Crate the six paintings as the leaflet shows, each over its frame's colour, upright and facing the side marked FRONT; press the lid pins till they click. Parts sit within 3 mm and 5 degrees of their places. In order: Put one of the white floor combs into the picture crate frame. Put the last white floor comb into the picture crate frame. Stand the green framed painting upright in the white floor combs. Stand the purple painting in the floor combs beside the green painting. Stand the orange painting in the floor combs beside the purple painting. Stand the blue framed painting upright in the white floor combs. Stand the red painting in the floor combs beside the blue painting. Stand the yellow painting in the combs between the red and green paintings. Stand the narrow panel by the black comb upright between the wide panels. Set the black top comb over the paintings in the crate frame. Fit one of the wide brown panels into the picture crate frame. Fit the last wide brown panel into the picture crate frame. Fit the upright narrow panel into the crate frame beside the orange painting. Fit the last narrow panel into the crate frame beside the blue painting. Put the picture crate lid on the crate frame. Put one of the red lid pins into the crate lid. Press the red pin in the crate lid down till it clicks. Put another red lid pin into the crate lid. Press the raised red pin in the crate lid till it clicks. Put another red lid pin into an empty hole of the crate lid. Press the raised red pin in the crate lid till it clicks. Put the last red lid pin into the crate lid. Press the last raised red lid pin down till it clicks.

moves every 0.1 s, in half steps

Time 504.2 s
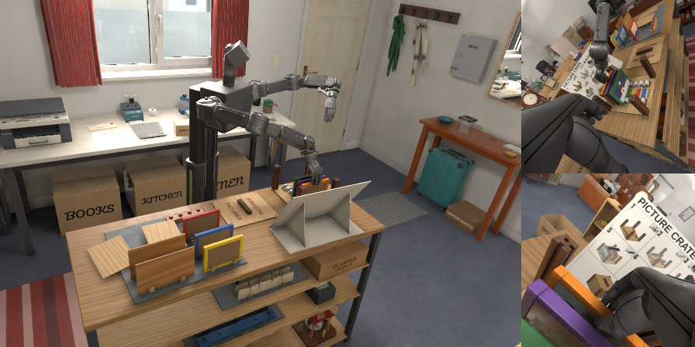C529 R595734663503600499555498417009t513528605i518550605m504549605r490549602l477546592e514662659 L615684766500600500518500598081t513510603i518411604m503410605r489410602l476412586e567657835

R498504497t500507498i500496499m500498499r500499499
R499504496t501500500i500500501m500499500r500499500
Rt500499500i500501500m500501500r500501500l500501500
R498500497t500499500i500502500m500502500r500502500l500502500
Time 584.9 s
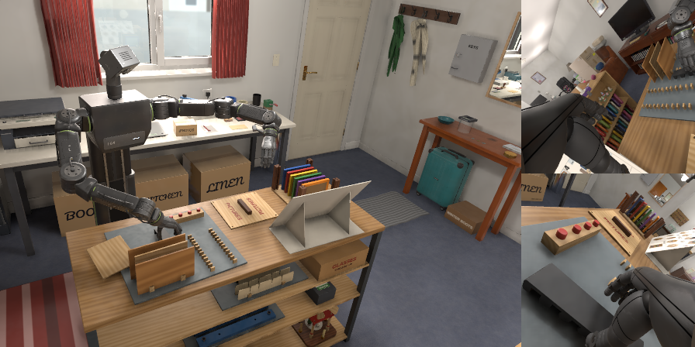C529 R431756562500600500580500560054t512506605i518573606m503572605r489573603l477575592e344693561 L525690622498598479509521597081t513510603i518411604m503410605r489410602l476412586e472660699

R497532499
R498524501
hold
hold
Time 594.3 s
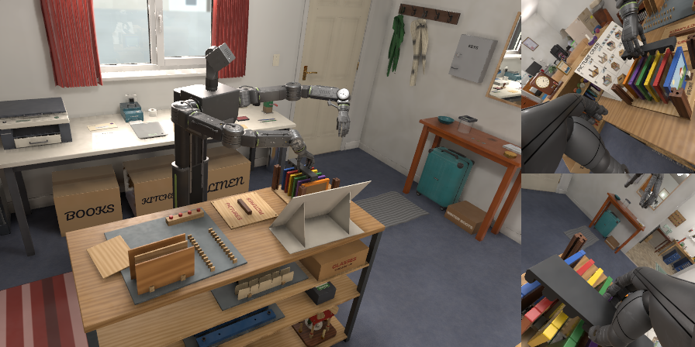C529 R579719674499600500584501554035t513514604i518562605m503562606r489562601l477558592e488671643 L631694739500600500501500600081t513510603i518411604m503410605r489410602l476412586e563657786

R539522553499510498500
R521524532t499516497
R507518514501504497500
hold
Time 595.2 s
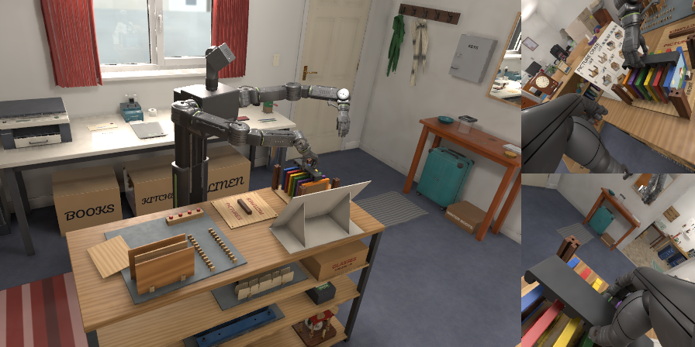C529 R586722681500600500587500550035t513514604i518562605m503562606r489562601l477558592e493674653 L630693739500600500501500600081t513510603i518411604m503410605r489410602l476412586e564657786

hold
L493500500
R493500500 L492498498
hold
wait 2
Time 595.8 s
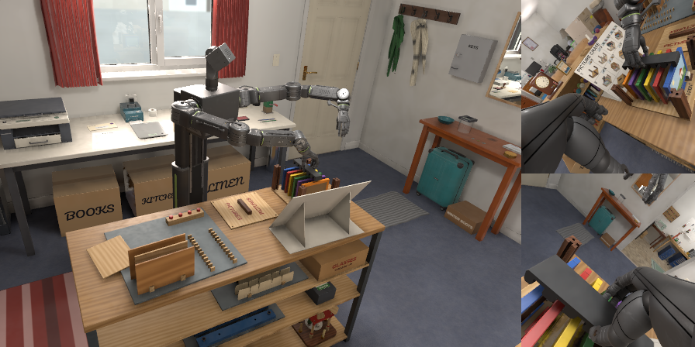C529 R585723681500600500587500550035t513514604i518562605m503562606r489562601l477558592e493674653 L630693738500600500501500600081t513510603i518411604m503410605r489410602l476412586e563657786

hold
R494502499
R496506498500498500500
R497512499
R497516499498498501500
R496520501
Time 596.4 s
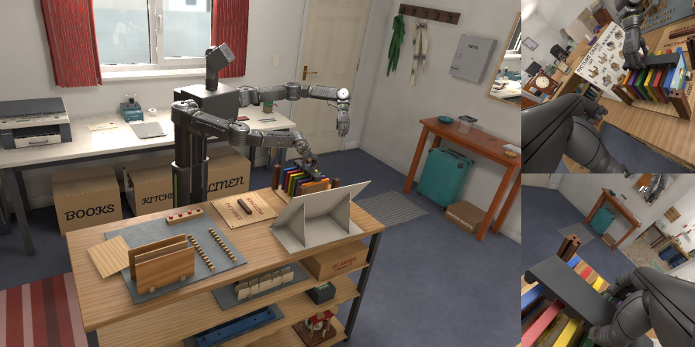C529 R585724681500600500586500551035t513514604i518562605m503562606r489562601l477558592e493675654 L630693738500600500501500600081t513510603i518411604m503410605r489410602l476412586e563657786

R496522501
R494524499
R494524499
R494522499
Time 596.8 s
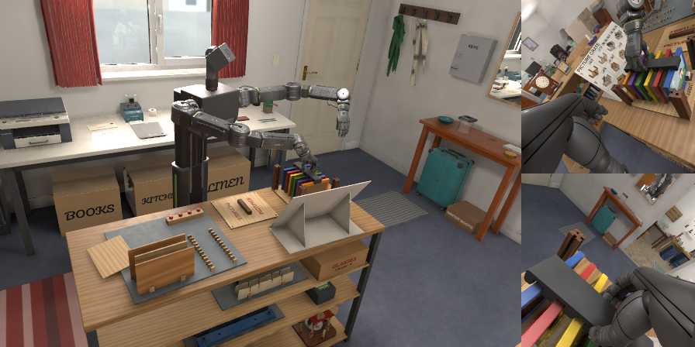C529 R585728681500600499586501551035t513514604i518562605m503562606r489562601l477558592e493677655 L630693738500600500501500600081t513510603i518411604m503410605r489410602l476412586e563657786

R496520501
hold
hold
R494502502
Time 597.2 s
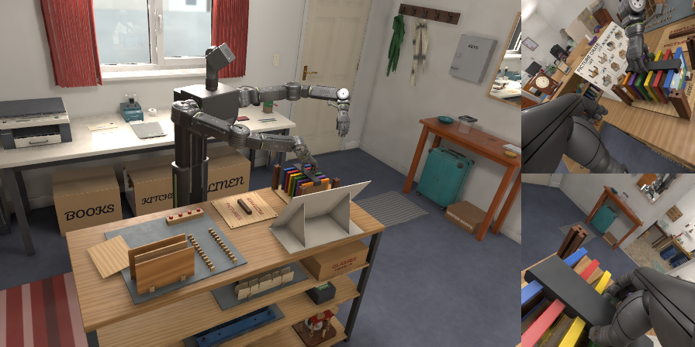C529 R586730681500600499586501551035t513514604i518562605m503562605r489562601l477558592e493678656 L630693738500600500501500600081t513510603i518411604m503410605r489410602l476412586e563657786

hold
hold
Rt498516497m501494498r500499500
Rt499512498i499494499m501496499
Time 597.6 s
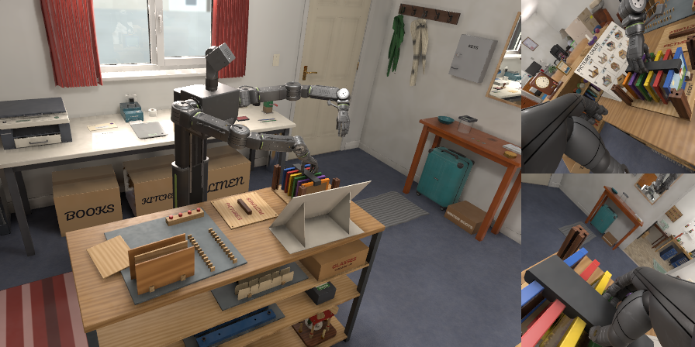C529 R585730681500600499586500551035t512514604i518562605m503562605r489562601l477558592e493678655 L630693738500600500501500600081t513510603i518411604m503410605r489410602l476412586e563657786

Rt500504500i500498500m500499500
Rt501499500i500501500m499500500r500500499l500501500
Rt500499500i500501500m500501500r500501500l500502500
Rt500499500i500502500m500502500r500503500l500503500
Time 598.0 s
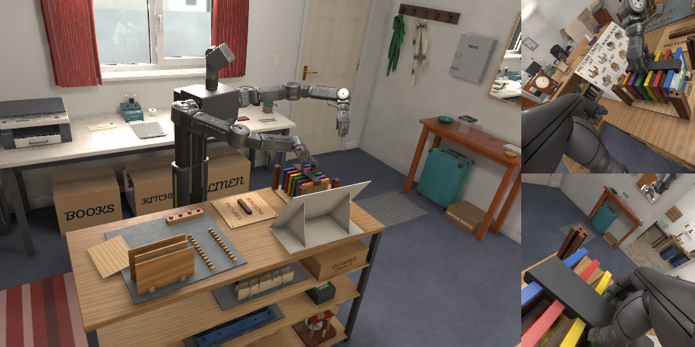C529 R585730681500600499586500551038t513512605i518563606m503562605r489562601l477558592e493678655 L630693738500600500501500600081t513510603i518411604m503410605r489410602l476412586e563657786

Rt500498500i500503500m500503500r500503500l500503500
Rt500495500i500507500m500508500r500506500l500507500
Ri500507500m500510500r500506501l500513500
Rt500498500m500510500r500505501
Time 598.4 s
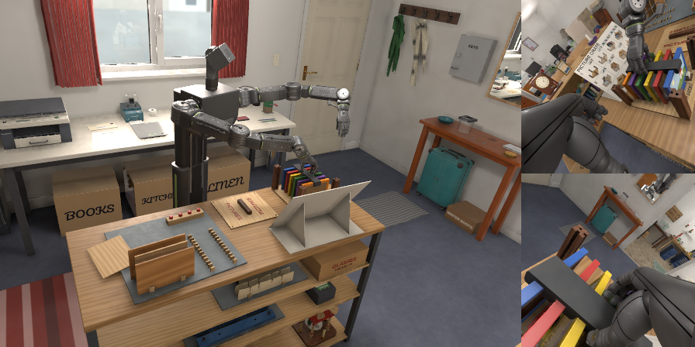C529 R585730681500600499586501551048t513508605i518569606m503568605r489568602l477566592e493678655 L630693738500600500501500600081t513510603i518411604m503410605r489410602l476412586e563657786

Rm500507500
R496498501
R494486499
R493470497m500499501
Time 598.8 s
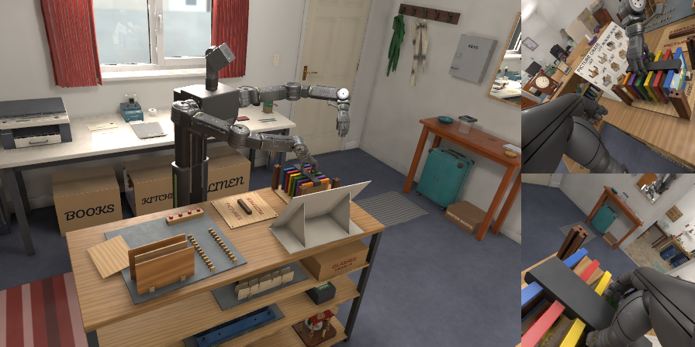C529 R585730681500600499586501551052t513508605i518571606m503575605r489570602l477573592e493678655 L630693738500600500501500600081t513510603i518411604m503410605r489410602l476412586e563657786

R480456484500504500500m500497500
R465452468500508500500m500496500e476460437
R441460443500514500500e454458404
R420474421502520499500e436460384
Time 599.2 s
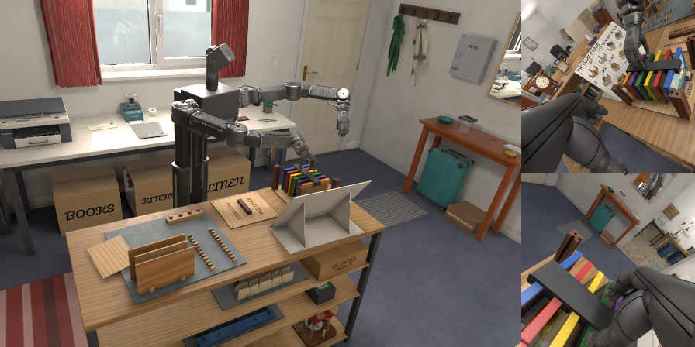C529 R582723677500600499588501548051t513508605i518571606m503572605r489570602l477573592e490673646 L630693738500600500501500600081t513510603i518411604m503410605r489410602l476412586e563656786

R403488406502526499500e414464375
R393496398501528502500t500502500i500498500m500497500r500497500l500498500e407468384
R388500394501530502500t500508500i500492500m500492500r500492500l500493500e397472393
R390500393501530502500t500511500i500489500m500488500r500488500l500489500e396476406
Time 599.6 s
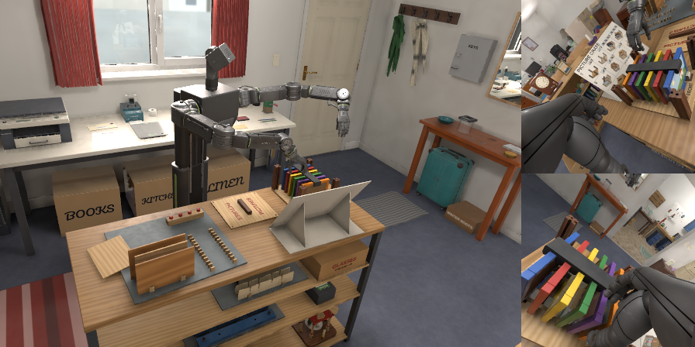C529 R566721661501600499594500535046t513510605i518568606m503568605r489568602l477570592e475668627 L630693738500600500501500600081t513510603i518411604m503410605r489410602l476412586e563657786

R390502393501530502500t500511500i500488500m500488500r500488500l500490500e390480416
R390502393501530502500t500510500i500494500m500495500r500495500l500491500e388480427
R388504391501530502500t500504500i500494500m500495500r500496500l500497500
R390502390500530500500t500504500l500496500
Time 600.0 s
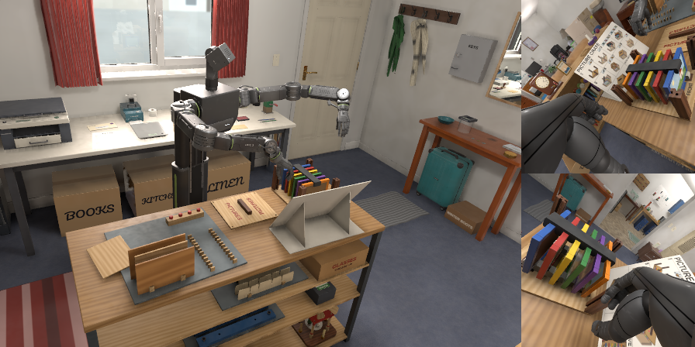C529 R549721644500600500598500519023t513522605i518558606m503558605r489557602l477559592e457665614 L630693738500600500501500600081t513510603i518411604m503410605r489410602l476412586e563657786

R390502390501530502500t500503499i500495499
R391502392501530502500t500502500i500499500
R391504392501530502500e380494471
R390504393498532501500e381494479
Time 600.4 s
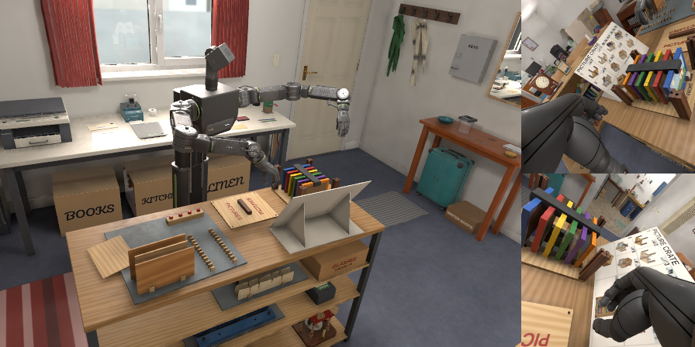C529 R533721627500600500600500502018t513524605i518554606m503555605r489556602l477557592e437665607 L630693738500600500501500600081t513510603i518411604m503410605r489410602l476412586e563657786

R390504393498530501500e387494488
R390504393500530500500e387498495
R391502392501530502500e388498501
R391502392501530502500e393498508
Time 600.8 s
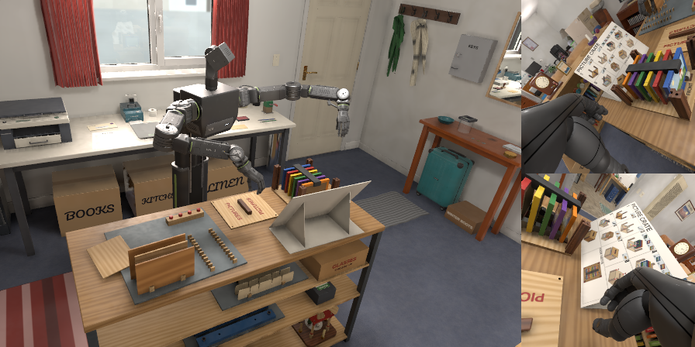C529 R515721610500600500599500485019t513524605i518555606m503555605r489556602l477557592e418664606 L630693738500600500501500600081t513510603i518411604m503410605r489410602l476412586e563656786

R391502392501530502500e405500512
R392502394498530501500e410502516
R392502394500530500500e415502520
R392502394498530501500 L496502501
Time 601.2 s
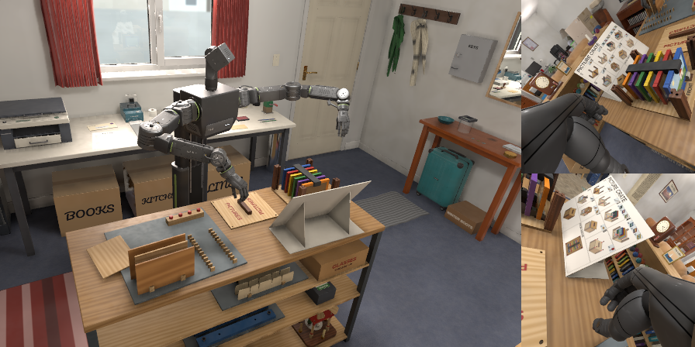C529 R499721593500600500595500469019t513524605i518555606m503555605r489556602l477557592e403665608 L630693738500600500501500600081t513510603i518411604m503410605r489410602l476412586e564657786

R392502394500530500500
R392502394500530500500
R392502394500532500500
R392502394498532501500
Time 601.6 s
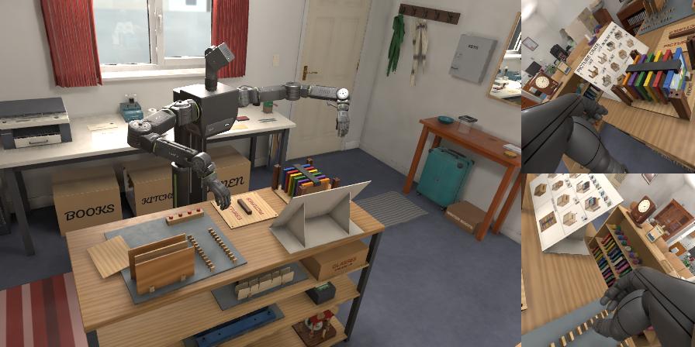C529 R482721576500600501589500454019t513524605i518555606m503555605r489556602l477557592e391666612 L630693738500600500501500600081t513510603i518411604m503410605r489410602l476412586e563657786

R392502394498530501500
R392502394498530501500
R392502394500530500500
R392502394500530500500
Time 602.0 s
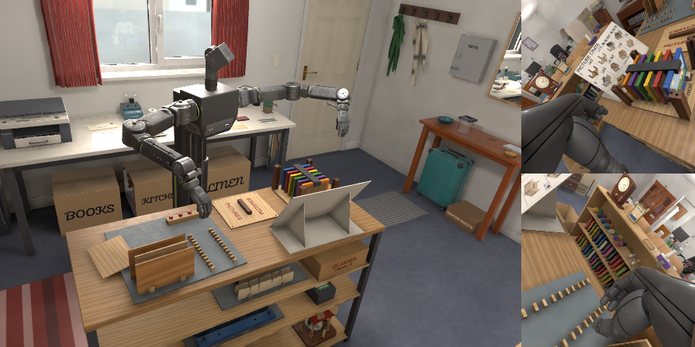C529 R465721559500600501580500440019t513524605i518555606m503555605r489556602l477557592e386666615 L630693738500600500501500600081t513510603i518411604m503410605r489410602l476412586e563657786

R392502394498530501500
R392502394498530501500
R393502395498530501500
R394502397498530501500e523496487 Le501500494
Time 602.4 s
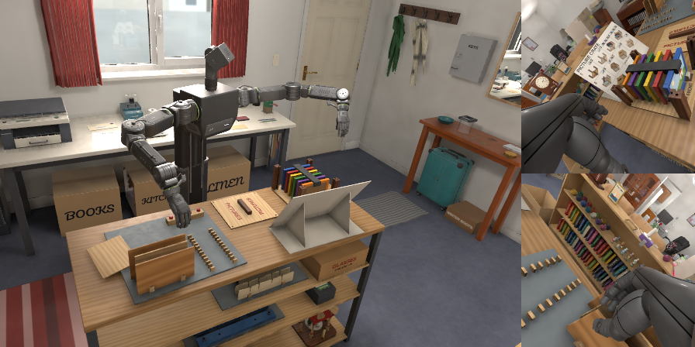C529 R448722541500600501569500427019t513524605i518555606m503555605r489556602l477557592e385667615 L630693738500600500501500600081t513510603i518411604m503410605r489410602l476412586e563657786

R399506401498530501500
R410510410498526501500
R431518431498520501500
R453524454498514501500
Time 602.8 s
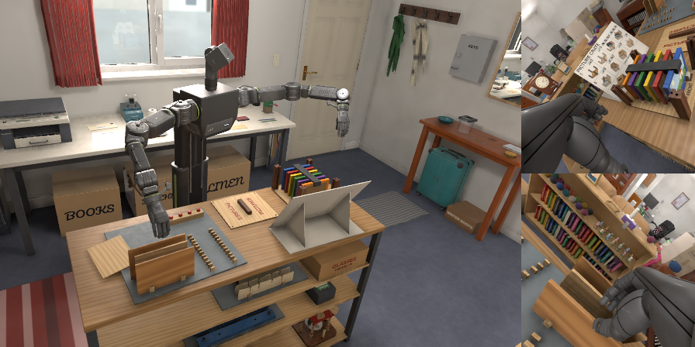C529 R433723527500600501558501418018t513524605i518555606m503555605r489556602l477557592e391667612 L630693738500600500501500600081t513510603i518411604m503410605r489410602l476412586e564657786

R474520474
hold
hold
hold
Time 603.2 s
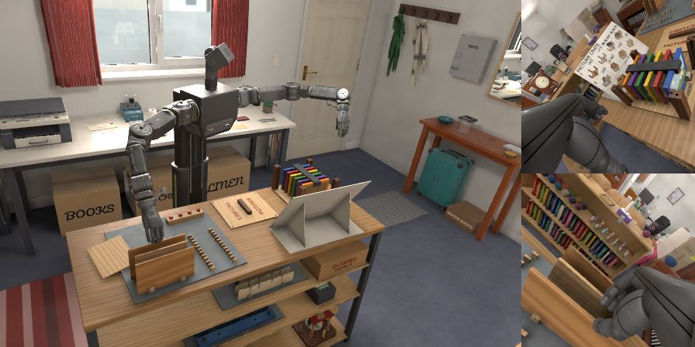C529 R430725523500600500555500416018t513524605i518555606m503555605r489556602l477557592e393668611 L630693738500600500501500600081t513510603i518411604m503410605r489410602l476412586e564657786

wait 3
R501502502
R502502503
R503502505
hold
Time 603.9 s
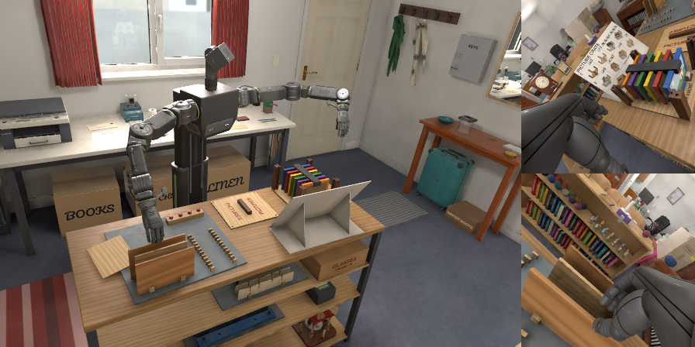C529 R430726524500600500555500416018t513524605i518555606m503555605r489556602l477557592e393668611 L630693738500600500501500600081t513510603i518411604m503410605r489410602l476412586e564657786

hold
hold
R498510504
R496520505
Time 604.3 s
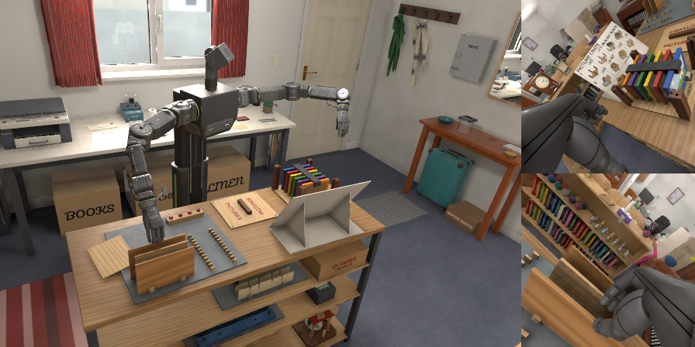C529 R430726524500600500555500416018t513524605i518555606m503555605r489556602l477557592e393668611 L630693738500600500501500600081t513510603i518411604m503410605r489410602l476412586e564657786

R496530505
R496534505500502500500
R498532504
R498526504
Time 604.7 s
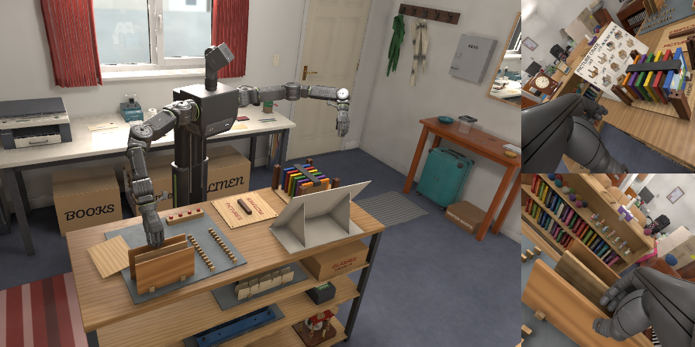C529 R430731524500600500554500416018t513524605i518555606m503555605r489556602l477557592e393670611 L630693738500600500501500600081t513510603i518411604m503410605r489410602l476412586e564657786

hold
hold
R498504501
Rt500503500i500496500m500497500r500497500l500497500
